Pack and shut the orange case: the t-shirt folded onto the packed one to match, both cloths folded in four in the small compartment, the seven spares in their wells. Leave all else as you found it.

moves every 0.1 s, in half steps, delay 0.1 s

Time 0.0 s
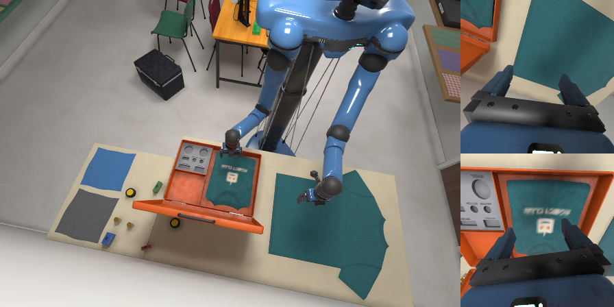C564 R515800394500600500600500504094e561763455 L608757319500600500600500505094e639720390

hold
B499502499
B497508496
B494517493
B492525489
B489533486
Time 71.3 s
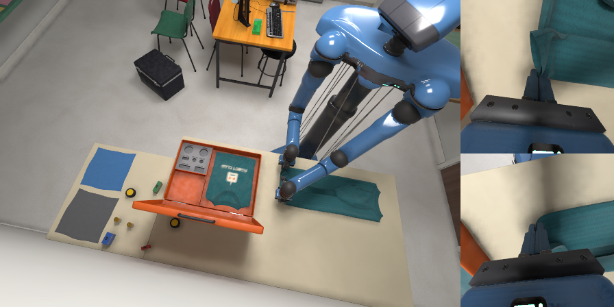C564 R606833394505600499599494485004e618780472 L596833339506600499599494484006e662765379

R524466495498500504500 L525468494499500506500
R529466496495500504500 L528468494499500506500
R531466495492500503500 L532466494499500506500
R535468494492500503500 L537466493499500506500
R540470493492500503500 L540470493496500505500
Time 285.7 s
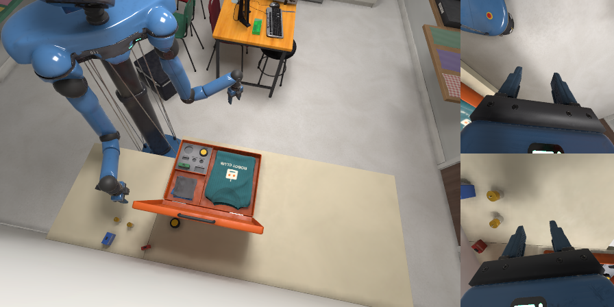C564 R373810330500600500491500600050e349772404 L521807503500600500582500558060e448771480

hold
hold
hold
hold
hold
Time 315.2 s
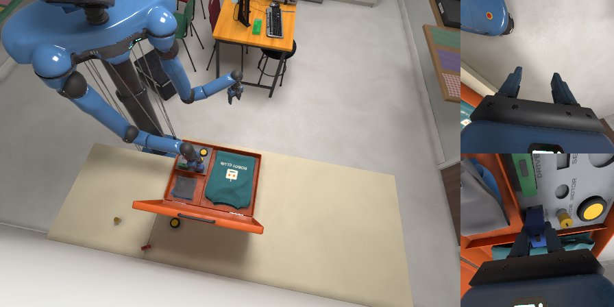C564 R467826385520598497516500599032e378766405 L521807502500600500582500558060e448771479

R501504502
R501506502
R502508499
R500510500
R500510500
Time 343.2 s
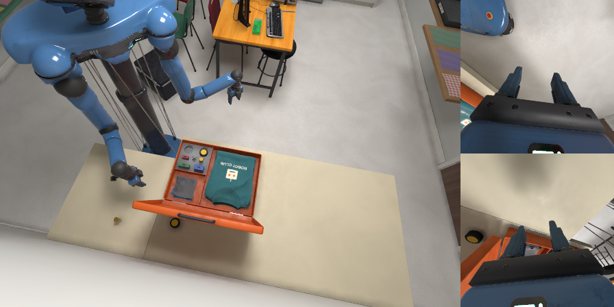C564 R390809352514599508459498591048e344772416 L521807503500600500582500558060e448771479

R443504425497526510500
R449504426499524508500
R451506429497524507500
R453506433497522507500
R457506435497522507500
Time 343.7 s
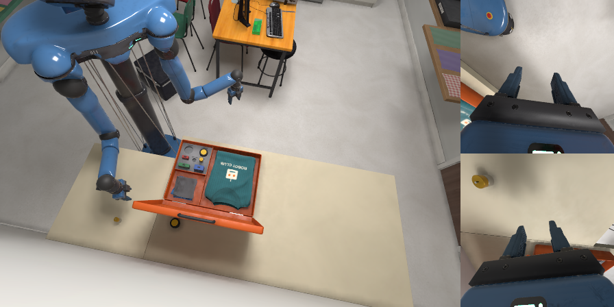C564 R374811331509600503484498599048e349772403 L521807502500600500582500558060e448771479

R462506441497520507500
R466506446497518507500
R471506450497518507500
R474506454498516504500
R476510460500514503500
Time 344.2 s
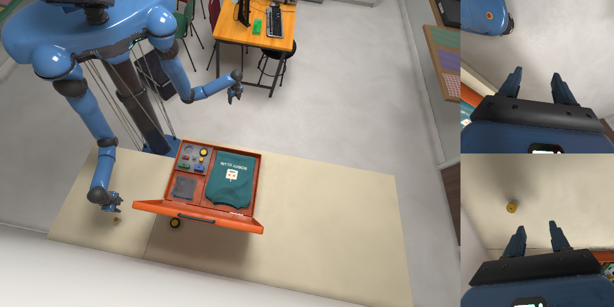C564 R365813316504600501502499600048e349770393 L521807502500600500582500558060e448771479

R481512464500512503500
R484516467498510504500
R486520471498508504500
R487522475500508503500
R488524477500508503500
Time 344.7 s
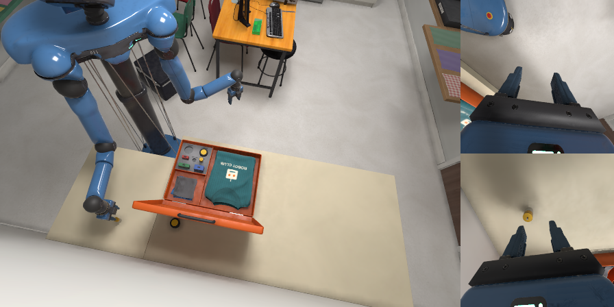C564 R361818308501600500511500599048e350769387 L521807502500600500582500558060e448771479

R488524477500508503500
R490520480501506502500
R495512486
hold
hold
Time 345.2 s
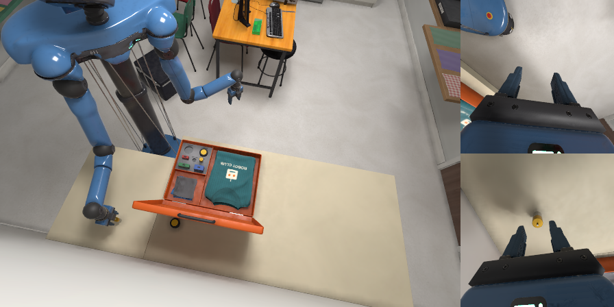C564 R358823303500600501516499599048e350767381 L521807502500600500582500558060e448771479

hold
hold
hold
hold
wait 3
R500510503497502500496
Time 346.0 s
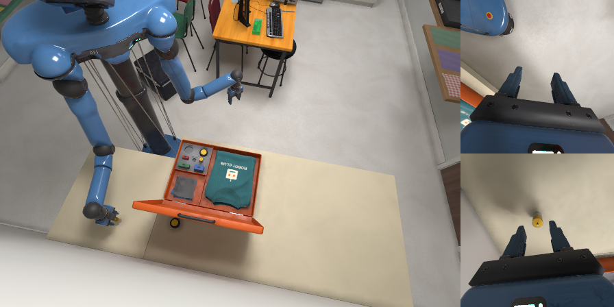C564 R358823303500600501516499599048e350767382 L521807502500600500582500558060e448771479

R497522502497502500492
R497530502
R500530500500500500490
R500530500
R500528500
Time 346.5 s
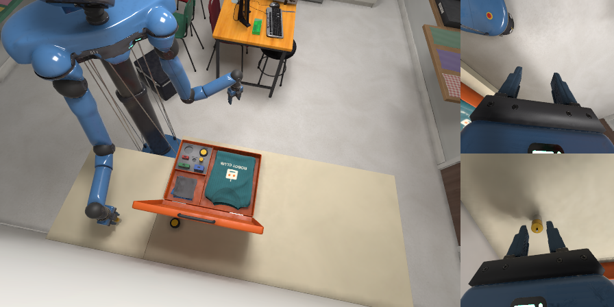C564 R358830303500600500517500599038e349767382 L521807503500600500582500558060e448771479

R500520500
R500512500
hold
hold
R500500500500500500462
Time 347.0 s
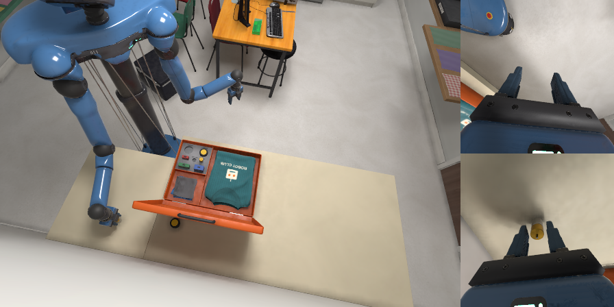C564 R358834303500600500517500599038e349767382 L521807502500600500582500558060e448771479

hold
hold
hold
hold
hold
hold
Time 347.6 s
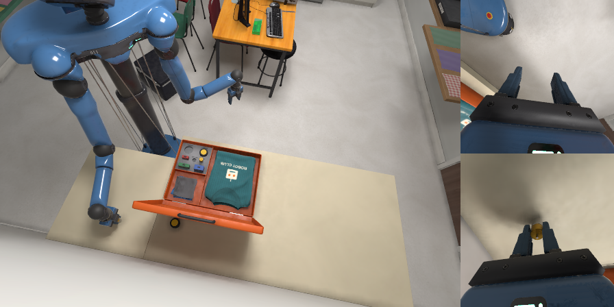C564 R358834303500600500517500599024e349767382 L521807502500600500582500558060e448771479

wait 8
R500482503
R500466503
R501462502
R502462503
R504464505
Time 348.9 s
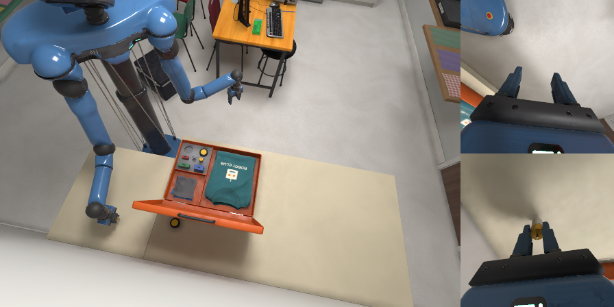C564 R358826304500600500517500599024e349767383 L521807502500600500582500558060e448771479

R505468504
R507468510
R513468518
R520468530
R525468538
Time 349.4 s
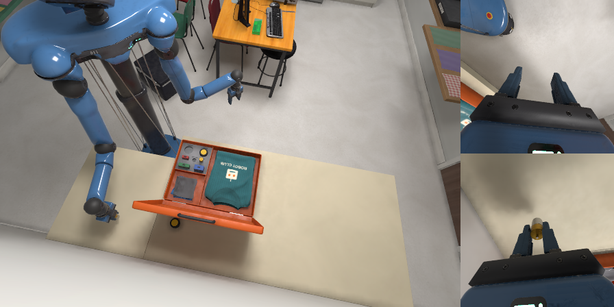C564 R361817308500600500517500599024e350769387 L521807502500600500582500558060e448771479

R534470547
R539472553
R540478555
R541484557
R544488560
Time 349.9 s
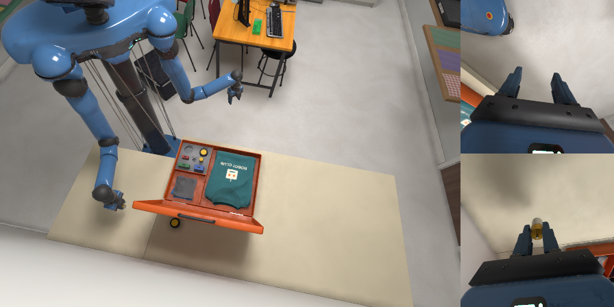C564 R372810322500600499517501599024e351771397 L521807502500600500582500558060e448771479

R546490563
R548492566
R552492568
R556492570
R559494574
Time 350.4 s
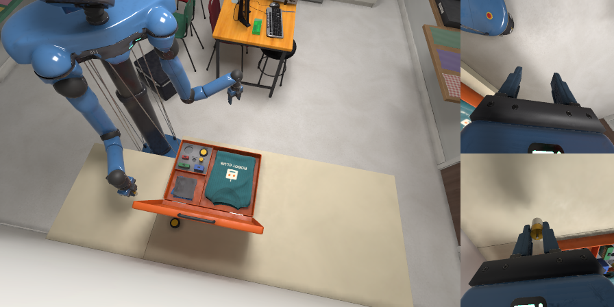C564 R384808339499600499517501599024e349772406 L521807502500600500582500558060e448771479

R561494574
R564496575
R566498573
R568498569
R570500565
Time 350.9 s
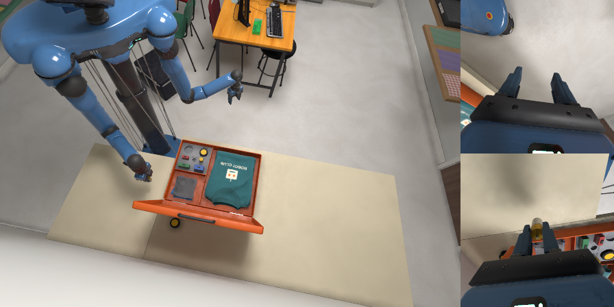C564 R401807359499600499517501599024e347772412 L521807503500600500582500558060e448771479

R573502563
R576500561
R577500558
R574502555
R575504552
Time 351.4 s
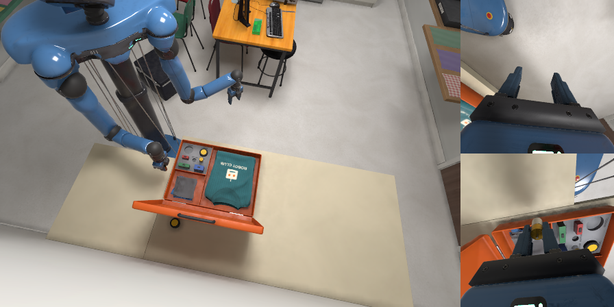C564 R423808378499600499517501599024e354772409 L521807502500600500582500558060e448771479

R572502549
R570502545
R566504543
R561504540
R557504535
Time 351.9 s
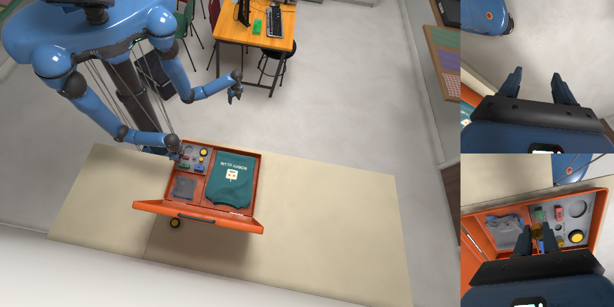C564 R442809391499600500517501599024e367770408 L521807502500600500582500558060e448771479

R555504534
R555510534
R554514533
R543518525
R533520518
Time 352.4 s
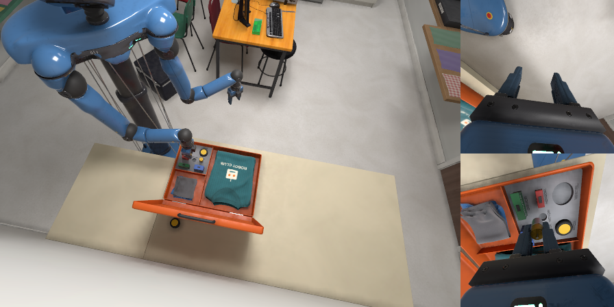C564 R455812399499600500517500599024e376767409 L521807503500600500582500558060e448771479

R520524510
R508526504
R500530500
R497532500
R497536500
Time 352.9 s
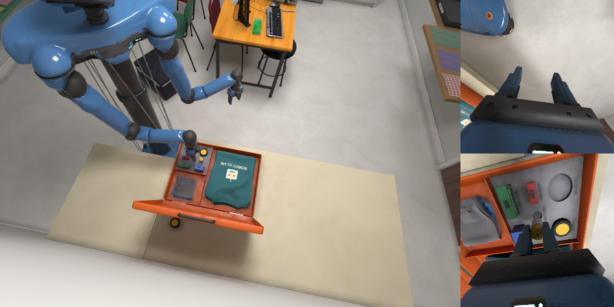C564 R459821401500600500517500599024e379766409 L521807502500600500582500558060e448771479

R500534500
R500520500
hold
hold
hold
hold
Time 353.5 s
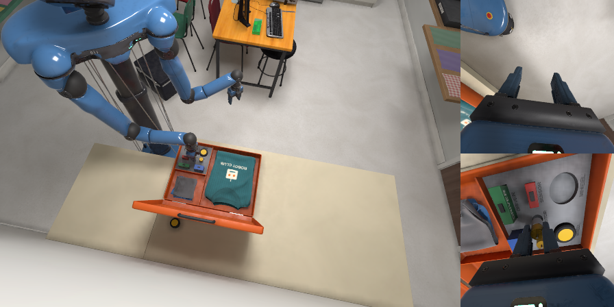C564 R458826401500600500517500599024e379766409 L521807502500600500582500558060e448771479

R500500500
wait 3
R500500500
R500504500
R501508502
R501508502
R500508500
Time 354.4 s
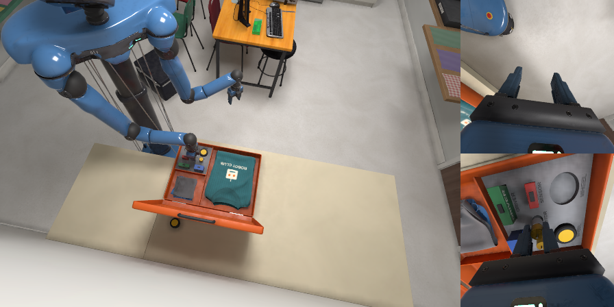C564 R459827401500600500517500599024e379766409 L521807502500600500582500558060e448771479

R499510498
R499512498
R500498500
hold
hold
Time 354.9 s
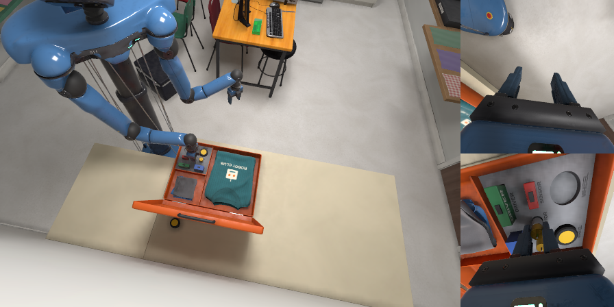C564 R458828401500600500517500599024e379766409 L521807503500600500582500558060e448771479

R500500500
hold
hold
hold
R498500501
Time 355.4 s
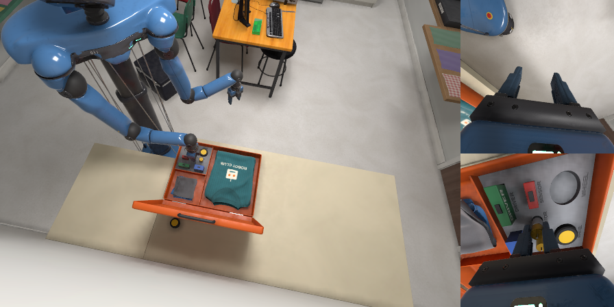C564 R459828401500600500517500599024e379766409 L521807503500600500582500558060e448771479

R496500501
R496502501
R498504501
R500506500
R500506500
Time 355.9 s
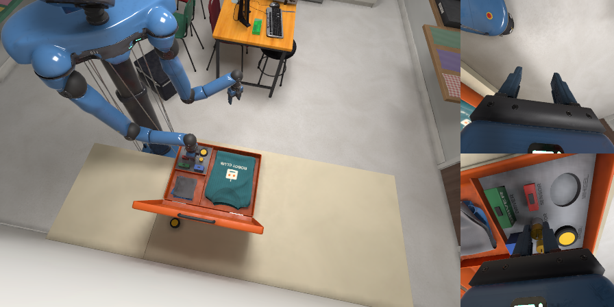C564 R458829401500600500517500599024e379766409 L521807502500600500582500558060e448771479

R500506500
R500506500
R500506500
R500506500
R500506500
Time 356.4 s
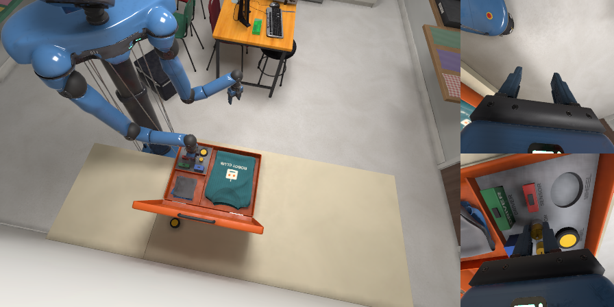C564 R458831401500600500517500599024e379766409 L521807502500600500582500558060e448771479

R500506500
hold
hold
hold
R500500500
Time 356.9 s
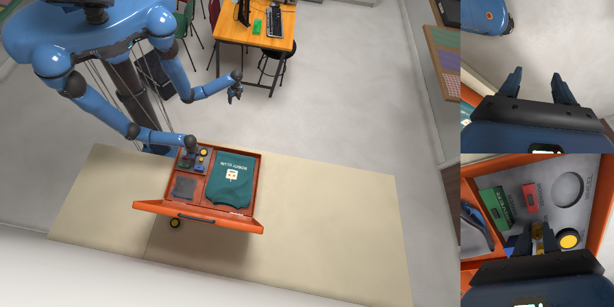C564 R458832401500600500517500599024e379766409 L521807503500600500582500558060e448771479

hold
hold
R500500500
R500500500500500500514
R500500500500500500512
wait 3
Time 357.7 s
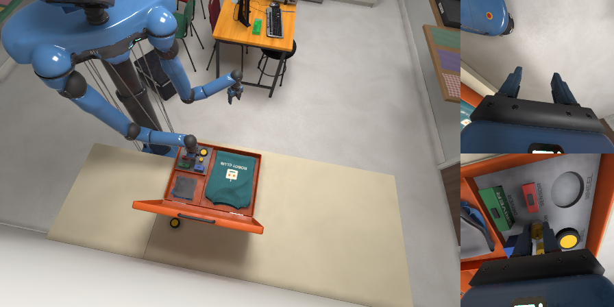C564 R458832401500600500517500599037e379766409 L521807503500600500582500558060e448771479

hold
hold
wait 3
R500496500
R500486500
R498472501
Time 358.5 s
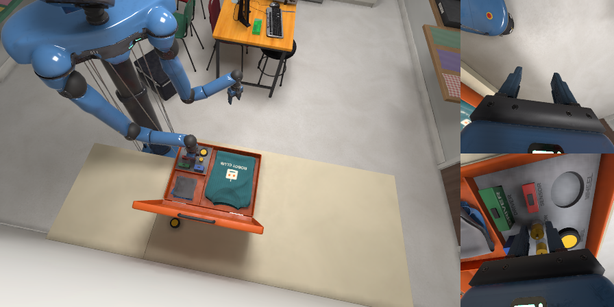C564 R458831401500600500517500599036e379766409 L521807502500600500582500558060e448771479

R498454501
R500450500
R500470500
hold
hold
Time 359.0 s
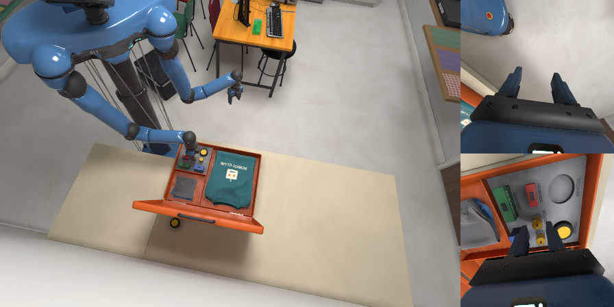C564 R458822401500600500517500599036e379766410 L521807503500600500582500558060e448771479

R492488496499500498500
R483474493499498496503
R477470492499496496500
R474472492499496496505
R473474490499496496500
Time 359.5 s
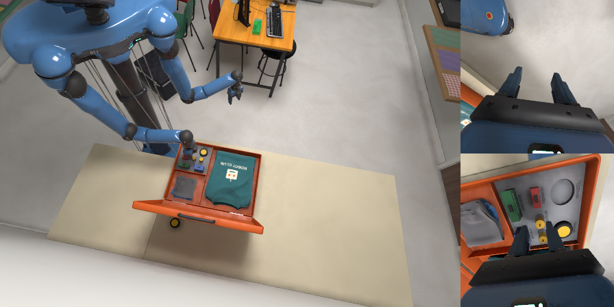C564 R454817400503600499515500599041e373768410 L521807503500600500582500558060e448771479

R472474488499496496500
R469478485499496496500
R465480483500496493504
R459484481500496493500
R454486477500494493500
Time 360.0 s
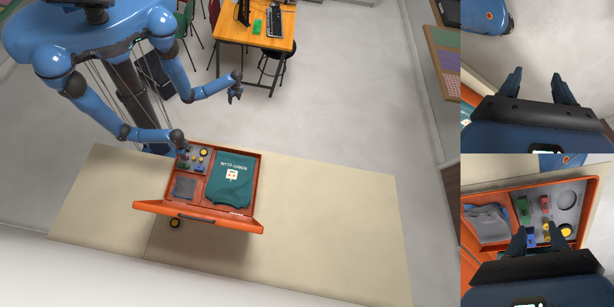C564 R446810396509600499511500599045e363771410 L521807503500600500582500558060e448771479

R447488472500494493500
R439488467500494490504
R433488462500492490500
R427488457499492488503
R423488452499494488500
